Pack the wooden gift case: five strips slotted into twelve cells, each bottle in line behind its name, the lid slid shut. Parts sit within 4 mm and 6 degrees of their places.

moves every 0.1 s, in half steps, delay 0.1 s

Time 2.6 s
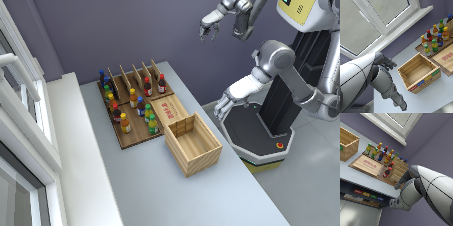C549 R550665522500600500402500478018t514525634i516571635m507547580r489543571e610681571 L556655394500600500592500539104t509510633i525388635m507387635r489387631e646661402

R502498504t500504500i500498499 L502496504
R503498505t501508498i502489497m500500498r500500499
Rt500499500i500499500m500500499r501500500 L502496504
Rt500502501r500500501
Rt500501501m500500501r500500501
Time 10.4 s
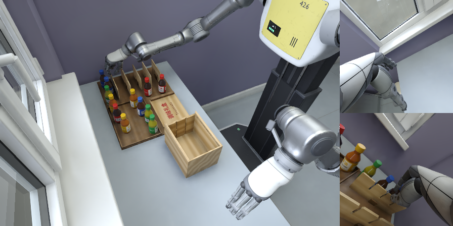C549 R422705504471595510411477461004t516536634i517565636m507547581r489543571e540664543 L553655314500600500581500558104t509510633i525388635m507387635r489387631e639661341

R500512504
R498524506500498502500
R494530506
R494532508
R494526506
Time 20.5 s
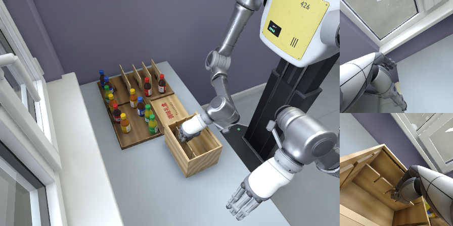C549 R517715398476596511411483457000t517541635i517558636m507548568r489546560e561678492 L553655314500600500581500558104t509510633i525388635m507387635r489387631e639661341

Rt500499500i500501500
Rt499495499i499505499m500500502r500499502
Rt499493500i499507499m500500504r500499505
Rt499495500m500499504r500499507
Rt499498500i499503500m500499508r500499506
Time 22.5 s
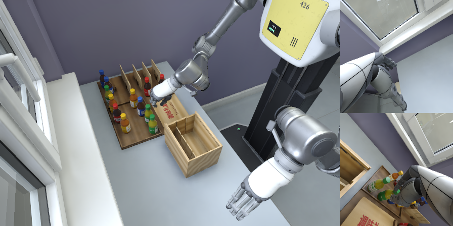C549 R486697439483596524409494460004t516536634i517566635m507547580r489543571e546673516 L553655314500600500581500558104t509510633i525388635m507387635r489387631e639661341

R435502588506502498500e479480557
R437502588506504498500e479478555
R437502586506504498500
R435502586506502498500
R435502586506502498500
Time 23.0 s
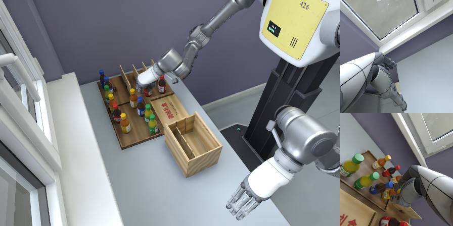C549 R468698462486594530408498462004t516536634i517566635m507547580r489543571e541668532 L553655314500600500581500558104t509510633i525388635m507387635r489387631e639661341

R437500586506502498500
R437500586506502498500e479468543
R437504586506502498500e480466539
R437506584506502498500e482470533
R441514581506502498500e484476525
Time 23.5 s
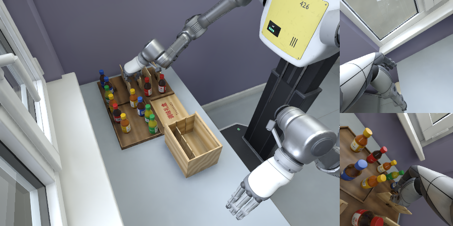C549 R451699485489593536407503463004t516536634i517566635m507547580r489543571e536660544 L553655314500600500581500558104t509510633i525388635m507387635r489387631e639661341

R448524573506504500500e487480517
R461526556504502500500e491488510
R474520539
R489512519
hold
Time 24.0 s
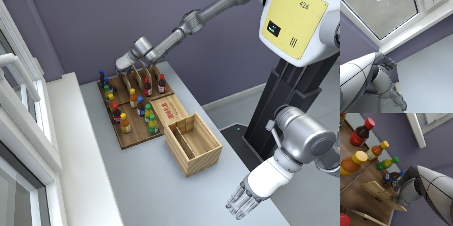C549 R439705500490591539406505465004t516536634i517566635m507547580r489543571e533656549 L553655314500600500581500558104t509510633i525388635m507387635r489387631e639661341

hold
hold
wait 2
R502498498
hold
R502498498
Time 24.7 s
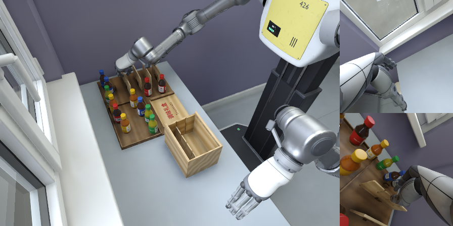C549 R439705500490591539407505465004t516536634i517566635m507547580r489543571e533656549 L553655314500600500581500558104t509510633i525388635m507387635r489387631e639661341

hold
hold
R502510506
R501522512
R501530516
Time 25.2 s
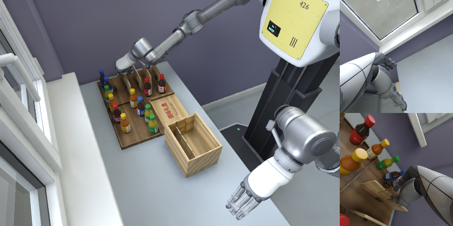C549 R439707501490591539407505465004t516536634i517566635m507547580r489543571e534656549 L553655314500600500581500558104t509510633i525388635m507387635r489387631e639661341

R499532516
R499528512
R499520510
R500510506
hold
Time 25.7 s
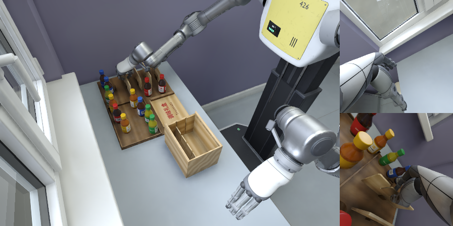C549 R439714504490591539406505465004t516536634i517566635m507547580r489543571e535658549 L553655314500600500581500558104t509510633i525388635m507387635r489387631e639661341

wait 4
R502498502
hold
hold
hold
Rt500503500i500498500
Rt501504500i501496500
hold
Rt500504500i500496500
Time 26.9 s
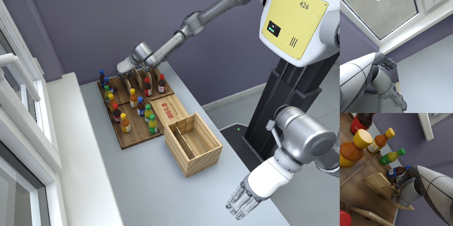C549 R439714504490591539407505465001t516538634i517564635m507547580r489543571e536658549 L553655314500600500581500558104t509510633i525388635m507387635r489387631e639661341

Rt501503500i500496500
Rt500503500
Rt501504500i501496500
Rt500505498i501495498
Rt502517493i503483493m500500497r500501498
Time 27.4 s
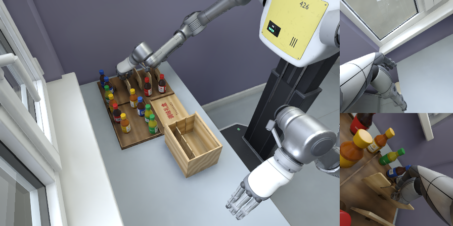C549 R439714504490591539407505465000t517542635i517560636m507547580r489543571e536658549 L553655314500600500581500558104t509510633i525388635m507387635r489387631e639661341

R502498502t503528487i505473486r500500497
Rt504530485i506471484m500500496r500500497e486484505
R502496500t503529486m500500497r500500497e469458522
Rt503529486m500500497r500500497e456440529
R502498500500500500500t503529486m500500497r500500497e452434525
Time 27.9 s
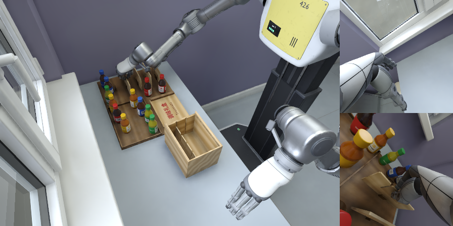C549 R439714504490591539406505465000t518544633i518558635m507547576r489544568e533654551 L553655314500600500581500558104t509510633i525388635m507387635r489387631e639661341

Rt503529486i506472485m500500497r500500497e453432519
Rt503529486m500500497r500501497e453430513
Rt503529486m500500497r500501497e455432507
Rt503529486m500500497r500501497e456432499
Rt503529486m500500497r500501498e458434494
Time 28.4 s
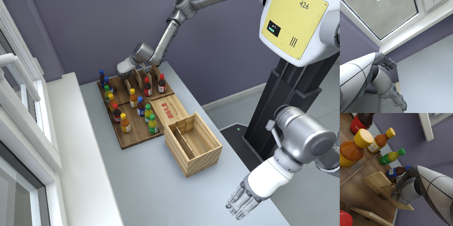C549 R439715504489591540407504465000t517544634i518558635m507547572r489545563e521636557 L553655314500600500581500558104t509510633i525388635m507387635r489387631e639661341

Rt503529486m500501497e461436490
Rt503529486r500502499e461440484
Rt503529486e461438478
Rt503529486e465444474
R502496500t503529486e468446470
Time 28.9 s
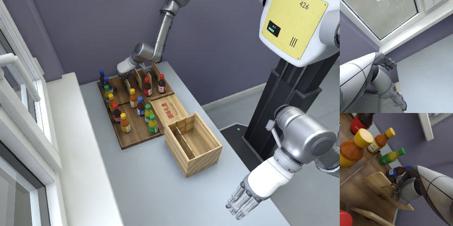C549 R439715504489591540406504465000t517544634i518558635m507549568r489547560e511619555 L553655314500600500581500558104t509510633i525388635m507387635r489387631e639661341

R502494502t503529486e470448470
R502480502t503529486e477456479
R502462500t503529486
R502440500t503529486
R504424498t503529486
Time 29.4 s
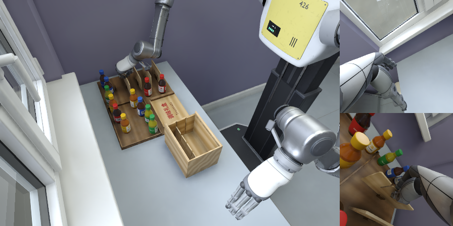C549 R439711504489591540406504465000t517544634i518558635m507549568r489547560e506606551 L553655314500600500581500558104t509510633i525388635m507387635r489387631e639661341

R508408492t503529486
R517404483500500500500t503529486e497438510
R534418460500498502500t503529486
R554442439t503529486
R567466424502498500500t503529486
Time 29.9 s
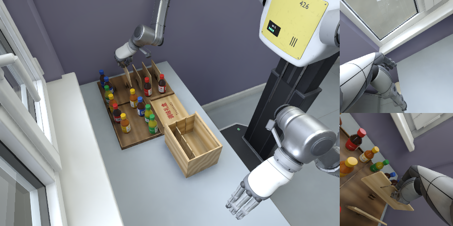C549 R442689500488591539407503464000t518544634i518558635m507549568r489547560e506592556 L553654314500600500581500558104t509510633i525388635m507387635r489387631e639661341

R573482418502498500500t503529486e480508459
R573488414500498502500t503529486e477512449
R573488416t503529486e477514445
R575488418t503529486e477516441
R573488418502498500500t503529486e478518435
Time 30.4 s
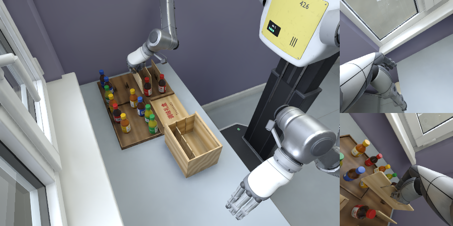C549 R460684479486591538407502463000t518544634i518558635m507549568r489547560e502593547 L553655314500600500581500558104t509510633i525388635m507387635r489387631e639661341

R573488418502498502500t503529486e478518427
R573488418500498502500t503529486e481518421
R573488418t503529486
R573488418500498500500t503529486
R571488420500498502500t503529486e490510405
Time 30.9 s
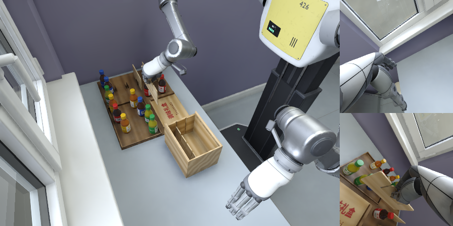C549 R479681457484591538408500461000t518544634i518558635m507549568r489547560e497598529 L553655314500600500581500558104t509510633i525388635m507387635r489387631e639661341

R573488420t503529486e494508397
R573488420500498502500t503529486e500512400
R573488418t503529486e506518400
R571488420500498502500t503529486e512520401
R573488420t503529486e516506395
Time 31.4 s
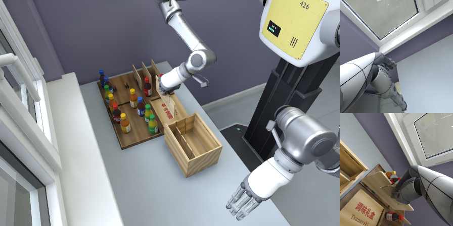C549 R498678435482591537408498460000t518544634i518558635m507549568r489547560e496601503 L553655314500600500581500558104t509510633i525388635m507387635r489387631e639661341

R573488420500498500500t503529486e521472383
R573486420500498502500t503529486e530440370
R573488420500498502500t503529486e542430366 L502498502
R571490422t503529486e549446381
R566496426500498500500t503529486e550482405
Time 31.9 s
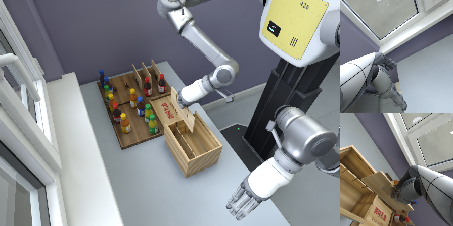C549 R517675413480590538409497458000t518544634i518558635m507549568r489547560e504593471 L553655314500600500581500558104t509510633i525388635m507387635r489387631e639661341

R562502434498498500500t503529486e547508425
R547506451t503529486
R532504468t503529486
R517502485t503529486
Rt503529486
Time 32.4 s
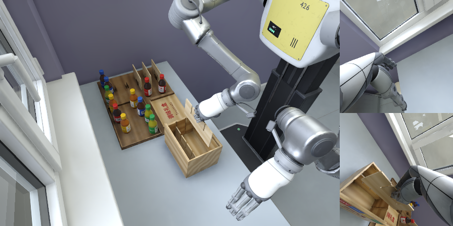C549 R531676397479590537410497458000t518544634i518558635m507549568r489547560e515593453 L553655314500600500581500558104t509510633i525388635m507387635r489387631e639661341

Rt503529486
Rt503529486
Rt503529486
R502498502500500502500t503529486
R500500502t503529486
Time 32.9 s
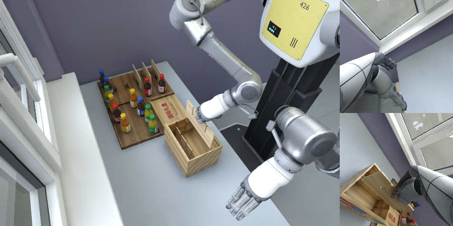C549 R532676396479591537410497457000t518544634i518558635m507549568r489547560e515593452 L553655314500600500581500558104t509510633i525388635m507387635r489387631e639661341

R500502504502500498500t503529486
R500508506504500496500t503529486
R500514504t503529486
R502520500t503529486
R504522496t503529486
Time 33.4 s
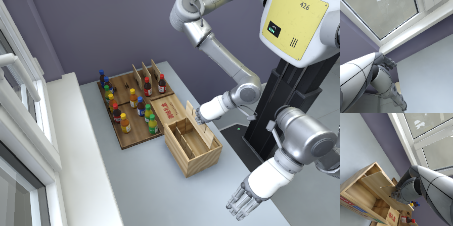C549 R532678397480590539410498457000t518544634i518558635m507549568r489547560e515594452 L553655314500600500581500558104t509510633i525388635m507387635r489387631e639661341

R504522496t503529486
R502524500t503529486
R502530504498500500500t503529486
R500540506496500500500t503529486e506524498
R500550506t503529486e508528498
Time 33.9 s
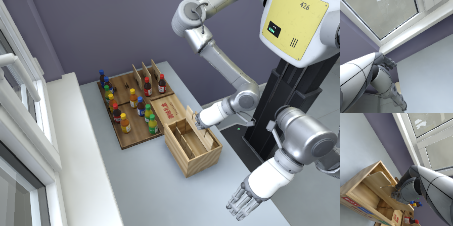C549 R532686396480590539409498458000t518544634i518558635m507549568r489547560e517600451 L553655314500600500581500558104t509510633i525388635m507387635r489387631e639661341

R500562506t503529486
R500570504498500498500t503529486
R500574504500502494500t503529486
R498568502503504490500t503529486
R500560502503504490500t503529486e514538501
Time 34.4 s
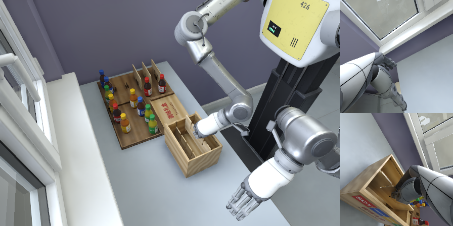C549 R532703396482591538409500458000t518544634i518558635m507549568r489547560e520611451 L553655314500600500581500558104t509510633i525388635m507387635r489387631e639661341

R500548502502504492500t503529486e514528497
R500534502t503529486e512522497
R502518502t503529486
R502506504t503529486
Rt503529486
